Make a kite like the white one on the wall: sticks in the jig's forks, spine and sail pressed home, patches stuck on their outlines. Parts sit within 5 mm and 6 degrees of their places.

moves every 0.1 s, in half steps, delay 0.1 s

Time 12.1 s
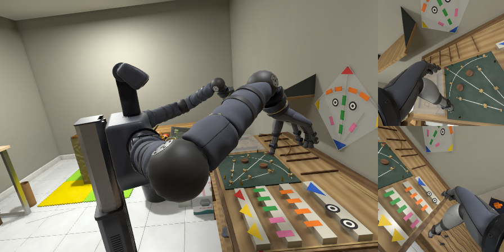C515 R569559380500600500594500533096t515488623i521606624m504606625r487607622l472604602e493534315 L563566504500600500406500467096t515512623i521394624m504394625r487393622l472396602e487549548

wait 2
Ri501500500r500489501l500498501
Ri502500500m501500500r500458494l502476507
Ri502500500m502500500r502437467l506446496
Rm502500500r503449447l507439468
Rr502477457l505461455
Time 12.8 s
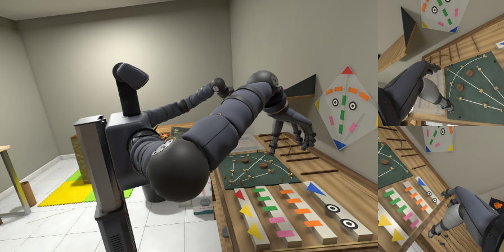C515 R569559380500600500594500533096t515488623i523605624m505606625r488563614l474577609e493534315 L563566504500600500406500467096t515512623i521394624m504394625r487393622l472396602e487549548

Rl501488464
Rr500500496l500500486
Rr500500498l501500497
R500494500r500500498l501500498 L500494500
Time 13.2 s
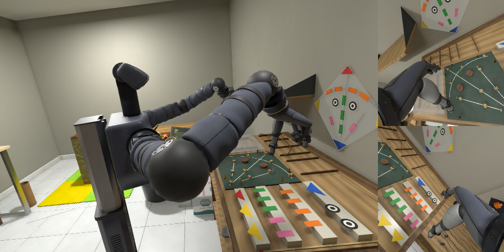C515 R569559380500600500594500533096t515488623i523606624m506606625r490540571l478538563e493534315 L563566504500600500406500467096t515512623i521394624m504394625r487393622l472396602e487549548

R500480500r500500498e500482500 L500480500e500482500
R500464500r500500498e500464500 L500464500e500464500
R498452501r500500498l500501499e500452500 L498452501e500454500
R498450501e500452500 L498450501e500454500
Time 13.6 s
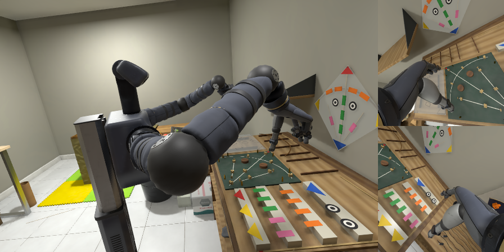C515 R569555380500600500594500533096t515488623i523606624m506606625r490540568l479538561e493530315 L563562504500600500406500467096t515512623i521394624m504394625r487393622l472396602e487545548

R498454501r500500498l500501499e500456500 L500454500e500454500
R500468500r500501499e499464498 L500468500e498462501
R500484500 L500486500
hold
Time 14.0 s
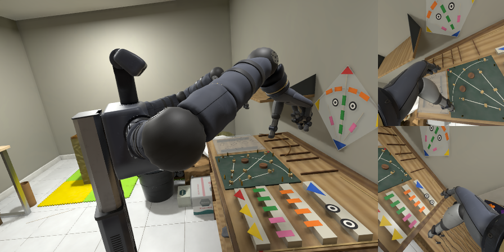C515 R569546380500600500594500533096t515488623i523606624m506606625r490540566l479539560e493520315 L563552504500600500406500467096t515512623i521394624m504394625r487393622l472396602e487536548

R500500500
hold
hold
Rt500503501i500494501m500497500 L479498515500498500500
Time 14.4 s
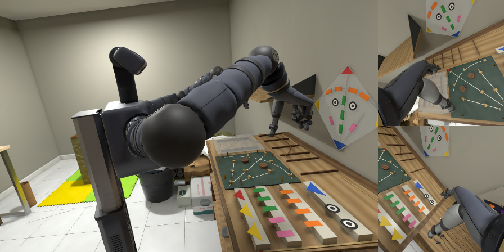C515 R569545380500600500594500533096t515488623i523606624m506606625r490540566l479539560e493520315 L563552504500600500406500467096t515512623i521394624m504394625r487393622l472396602e487535548

Rt500511501i500485501m500488500 L454498532
Rt500512501i501486501m500488500 L432500549500496500500
Rt500512500i501489500m500488500 L420500561500494500500
Rt500511500i500489500m500488500 L413500565500494500500
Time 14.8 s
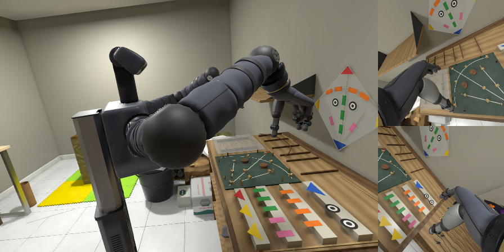C515 R569545380500600500594500533079t515499624i524591626m506595625r490540566l479539560e493520315 L553552511500600500406500465096t515512623i521394624m504394625r487393622l472396602e477537558

Rt500513500i500489500m500488500 L413500565500494500500e416506559
Rt500514500i500489500m500488500 L414500562498494501500
Rt500512500i500488500m500488500 L414498562499492503500
Rt500510500i500488500m500488500 L412500563501492502500
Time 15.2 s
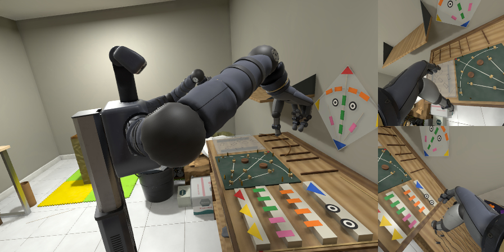C515 R569545380500600500594500533054t515512624i524579626m506582625r490540566l479539560e493519315 L537552523501600500408501461096t515512623i521394624m504394625r487393622l472396602e463539567

Rt500509500i500489500m500488500 L413500565501494502500
Rt500509500m500493500 L413500565499494503500
Rt500508500m500495500 L412500563498494501500
Rt500504500m500496500 L412500563500494500500
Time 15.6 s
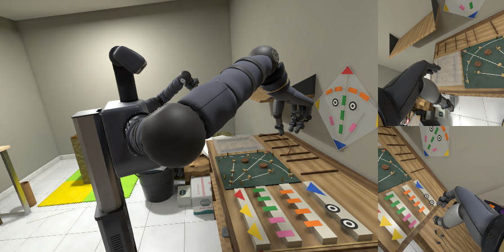C515 R569545380500600500594500533028t515524625i524566626m506568625r490540566l479539560e493519315 L518552537500600500410500456096t515512623i521394624m504394625r487393622l472396602e442540575

Ri500498499m500498499 L414498562500494500500
Rt501508498i499495499m500495499r500500498l500500498 L414498562501494502500
Rt500501500i499500500m500499500r500500499l500500499 L413500565501494502500
Ri500502500 L413500565500494500500
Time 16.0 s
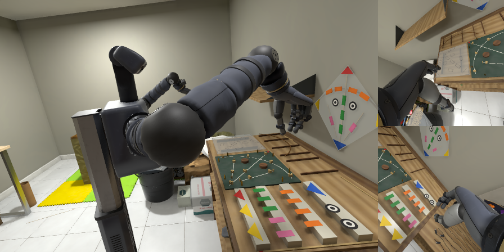C515 R569545380500600500594500533019t515529624i524563625m506564625r490540566l479539560e493519315 L500552551501600500412500452096t515512623i521394624m504394625r487393622l472396602e415540576

Rr500500501l500500501 L412498563500492500500e375490462
Rm500501500 L414500562500492500500e387494453
L415500564500494500500
L416500563498494501500
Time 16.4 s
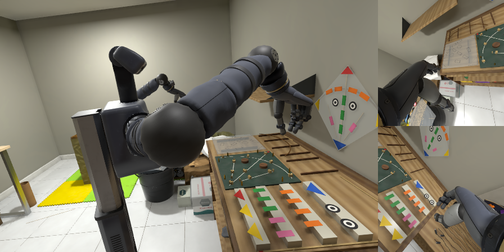C515 R569545380500600500594500533020t515529624i524565625m506564625r490540566l478539560e493519315 L479552566501600500415501447096t515512623i521394624m504394625r487393622l472396602e383538565

L419500559498494501500
L433500548500496500500
L451500536503496501500
L476500519
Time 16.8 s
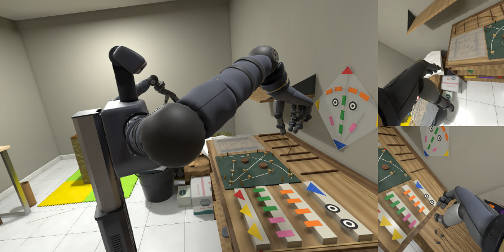C515 R569545380500600500594500533020t515529624i524565625m506564625r490540566l478539560e493519315 L464552577501600499417500445096t515512623i521394624m504394625r487393622l472396602e371538557

L494500506
hold
hold
hold
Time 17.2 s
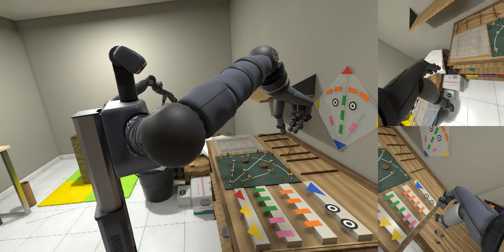C515 R569545380500600500594500533020t515529624i524565625m506564625r490540566l478539560e493519315 L461552579500600500417500444096t515512623i521394624m504394625r487393622l472396602e369538555

R499500503502500499500
R498502508505500501500
R498504517513500502500 L500500500
R497504527520502502500
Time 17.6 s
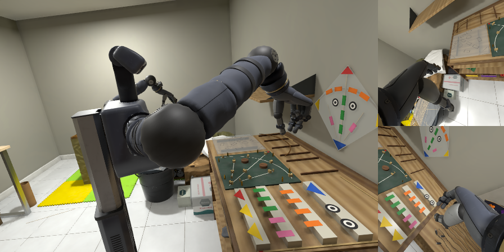C515 R569546381499600503594500533020t515529624i524565625m506564625r490540566l478539560e493520314 L461552579500600501417500444096t515512623i521394624m504394625r487393622l472396602e369538555

R496504537526502505500
R492504546534504506500
R489502553540504509500
R488498558547506512500
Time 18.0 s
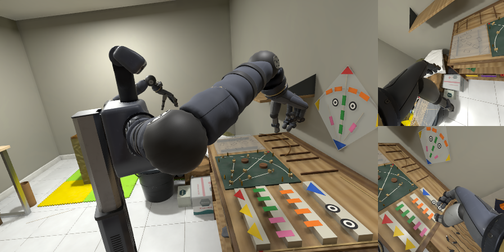C515 R568546389497598520595497531020t515529624i524565625m506564625r490540566l478539560e494523314 L461552579500600501417500444096t515512623i521394624m504394625r487393622l472396602e369538555

R486490564553506515500
R484484567560508518500
R481474567567510523500
R482464564573512529500
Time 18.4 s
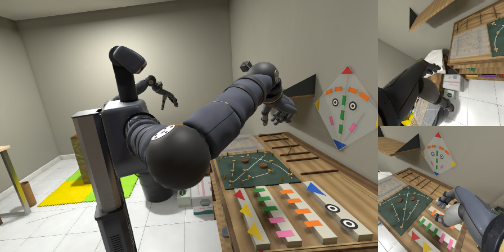C515 R564544404489582555597496525020t515529624i524565625m506564625r490540566l478539560e494528313 L461552579500600501417500444096t515512623i521394624m504394625r487393622l472396602e369538555

R484454556579512535500
R488446547582514540500
R491438533586514547500
R498432517589514552500
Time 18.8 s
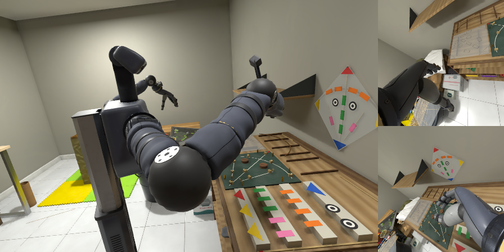C515 R561533418481536592598509517020t515529624i524565625m506564625r490540566l478539560e494537312 L461552579500600501417500444096t515512623i521394624m504394625r487393622l472396602e369538555

R508432498594516556500
R519438477598516563500
R528450458600514567500
R537464441601512568500
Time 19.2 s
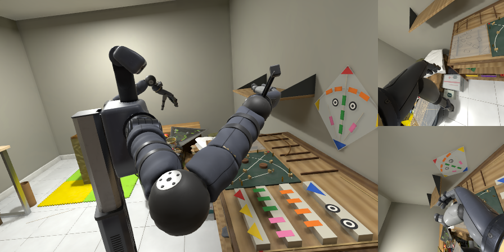C515 R563516418493463593590537522020t515529624i524565625m506564625r490540566l478539560e492547311 L461552579500600501417500444096t515512623i521394624m504394625r487393622l472396602e369538555

R542486426603512572500
R547510414604514574500
R546540405604516574500e481552504
R540568402604518574500e478552506
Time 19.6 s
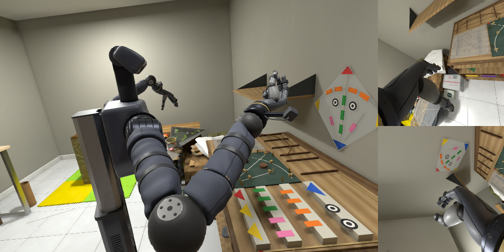C515 R573510401534416542569553550020t515529624i524565625m506564625r490540566l478539560e490559312 L461552579500600501417500444096t515512623i521394624m504394625r487393622l472396602e369538555

R533594402605520573500e477552509
R521618406608524573500e477550509
R506640411610528572500e477548511
R490646420610532565500e473550513
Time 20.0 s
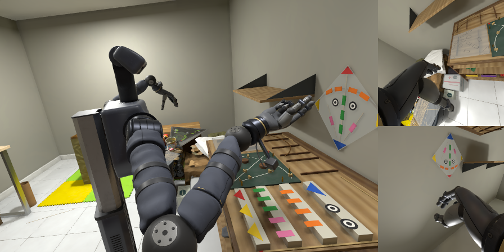C515 R582530378577442473553534577020t515529624i524565625m506564625r490540566l478539560e485570313 L461552579500600501417500444096t515512623i521394624m504394625r487393622l472396602e369538555

R478640432607538555500e479544515
R470628441599542546500e479536512
R464616451591544537500e479532512
R462602460586546528500e479532512
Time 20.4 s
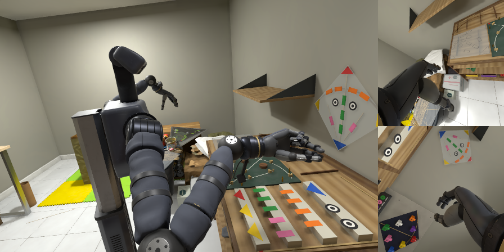C515 R578563361574515434567497574020t515529624i524565625m506564625r490540566l478539560e479579316 L461552579500600501417500444096t515512623i521394624m504394625r487393622l472396602e369538555

R462590467580548522500e482530513
R460580472573550517500e484526512
R461572477568552513500e485524514
R461566481563552512500e485522514
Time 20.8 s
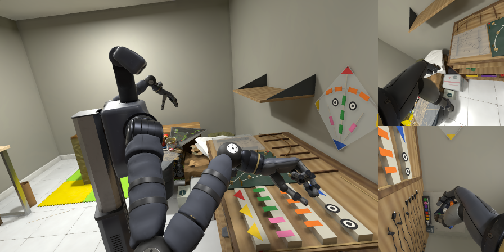C515 R567588353540570441591474532020t515529624i524565625m506564625r490540566l478539560e473587320 L461552579500600501417500444096t515512623i521394624m504394625r487393622l472396602e369538555

R460560484556552509500e486520515
R462554487551552507500e487518513
R463548489545550506500e488518512
R467542491541548506500e490516511
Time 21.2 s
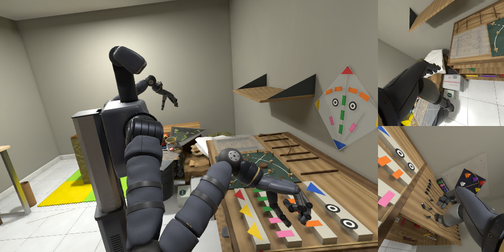C515 R559600351519590461596475490020t515529624i524565625m506564625r490540566l478539560e470591322 L461552579500600500417500444096t515512623i521394624m504394625r487393622l472396602e369538555

R468538493535544505500e490514511
R471532494530542503500e490512511
R472530496525538504500e492512510
R475524496521534504500e493510509
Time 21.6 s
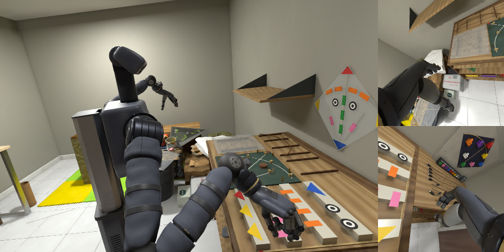C515 R551608350506598482587486453020t515529624i524565625m506564625r490540566l478539560e467594324 L461552579500600501417500444096t515512623i521394624m504394625r487393622l472396602e369538555

R477522497519530505500e492508507
R482516497514526504500e494506506
R485514497511520503500e496506505
R487510498508516502500e497506502
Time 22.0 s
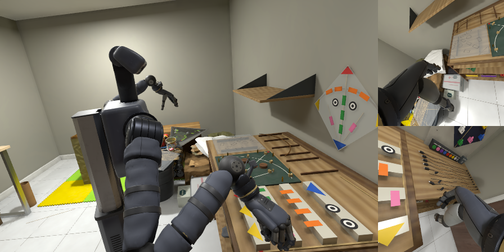C515 R546613350501600496573497432020t515529624i524565625m506564625r490540566l478539560e465596326 L461552579500600501417500444096t515512623i521394624m504394625r487393622l472396602e369538555

R490508499505510501500e497504502
R496504500503506501500e498500501
Re501500502
hold
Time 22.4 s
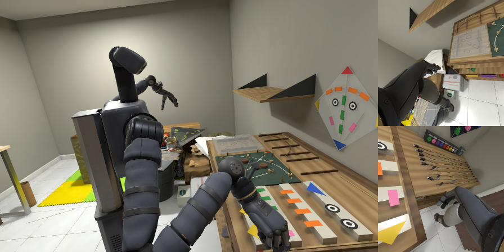C515 R544615350500600500568500427020t515529624i524565625m506564625r490540566l478539560e465597326 L461552579500600501417500444096t515512623i521394624m504394625r487393622l472396602e369538555

hold
hold
B500500503
B500500509
B500500519
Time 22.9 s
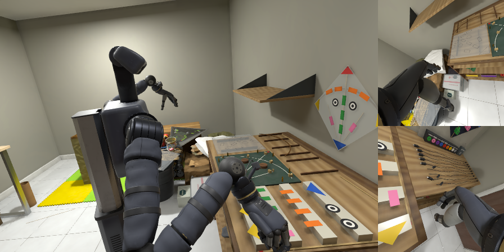C515 R545615351500600500569500427020t515529624i524565625m506564625r490540566l478539560e465597326 L460552579500600501418500443096t515512623i521394624m504394625r487393622l472396602e369538555

B500500529
R501498502 L498500501 B500500538
B500500546
R501500502 L497500499 B500500554
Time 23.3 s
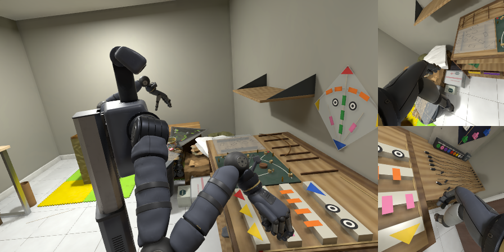C515 R552615362500600500575500434020t515529624i524565625m506564625r490540566l478539560e474597330 L447552582500600501423500436096t515512623i521394624m504394625r487393622l472396602e360538550

L497500499 B500500561
B500500567
L498500501 B500500572
R499500503500498500500 B500500577
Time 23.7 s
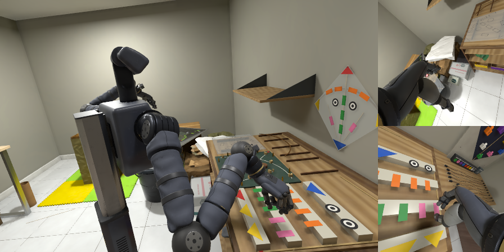C515 R564615387500600500586500449020t515529624i524565625m506564625r490540566l478539560e492597340 L419552583500600501436500423096t515512623i521394624m504394625r487393622l472396602e340538536

B500500580
B500500582
B500500583
B500500583
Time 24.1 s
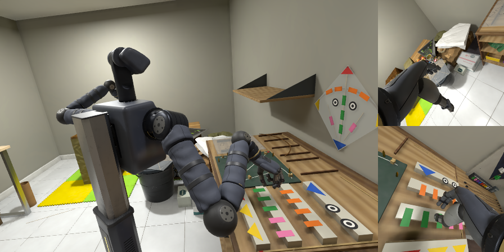C515 R571615421500600500596500472020t515529624i524565625m506564625r490540566l478539560e512597358 L384552577500600500456500410096t515512623i521394624m504394625r487393622l472396602e319538513

L499500498 B500500582
B500500579
B500500576
B500500571
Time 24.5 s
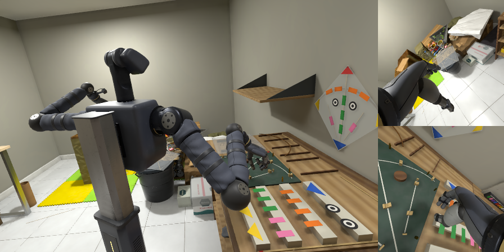C515 R570615456500600500600500495020t515529624i524565625m506564625r490540566l478539560e528597380 L351552563500600500479500402096t515512623i521394624m504394625r487393622l472396602e303538484

R502500499 B500500566
B500500560
L501498502 B500500553
R501500497 B500500544
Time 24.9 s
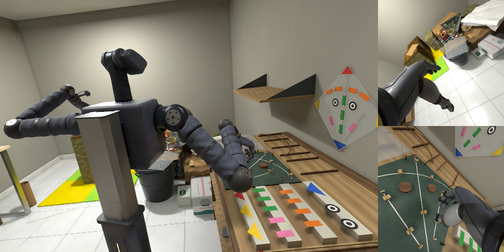C515 R564615483500600500599500514020t515529624i524565625m506564625r490540566l478539560e537597402 L328552546500600500498500400096t515512623i521394624m504394625r487393622l472396602e296538459

L503500501 B500500535
B500500527
L503500501 B500500518
R501500497500502500500 L502500503 B500500508
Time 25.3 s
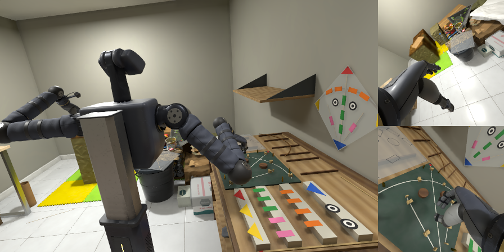C515 R558615496500600500597500524020t515529624i524565625m506564625r490540566l478539560e540597414 L318552536500600500508500400096t515512623i521394624m504394625r487393622l472396602e294538444

B503500501
B510500499
L501500502499500498500 B519500500
R501502506 B527500500
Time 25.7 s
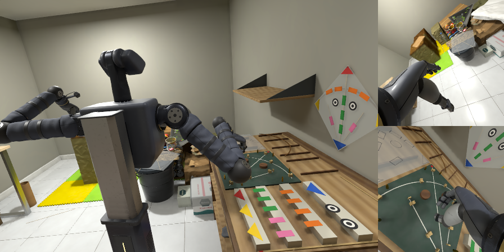C515 R558615498500600500597500524020t515529624i524565625m506564625r490540566l478539560e541597417 L318552537500600501509501400096t515512623i521394624m504394625r487393622l472396602e294538445

B535500500
B542500500
B549500501
B555500501
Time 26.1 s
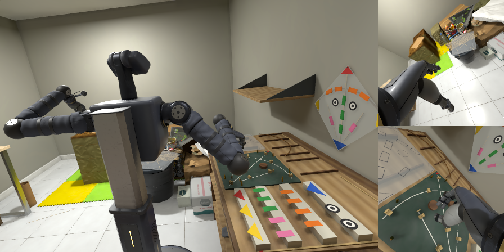C515 R561615514500600500597500524020t515529624i524565625m506564625r490540566l478539560e543597431 L321552553500600500509500400096t515512623i521394624m504394625r487393622l472396602e297538459

B560500500
B564500500
B568500501
B570500501
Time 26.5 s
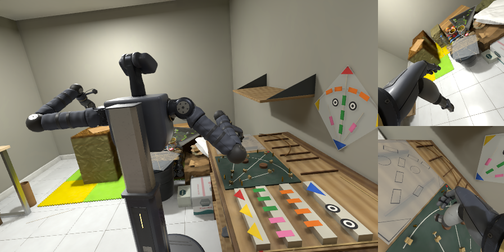C515 R566615541500600500597500524020t515529624i524565625m506564625r490540566l478539560e547597456 L325552579500600500509500400096t515512623i521394624m504394625r487393622l472396602e301538483

B571500501
B572500500
B572500500
B570500500
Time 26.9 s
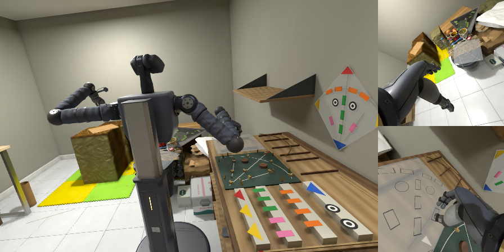C515 R571615571500600500597500524020t515529624i524565625m506564625r490540566l478539560e553597486 L330552609500600500509500400096t515512623i521394624m504394625r487393622l472396602e306538513

B567500501
B563500501
B558500501
B553500500
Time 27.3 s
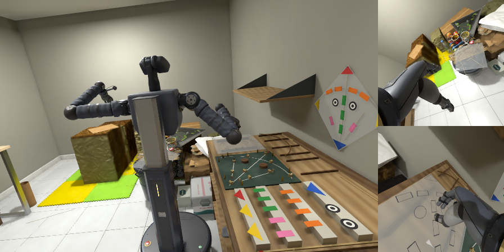C515 R576615599500600500597500524020t515529624i524565625m506564625r490540566l478539560e558597515 L335552637500600500509500400096t515512623i521394624m504394625r487393622l472396602e311538541

B547500500
B540500500
B533500501
L499498494 B525500500
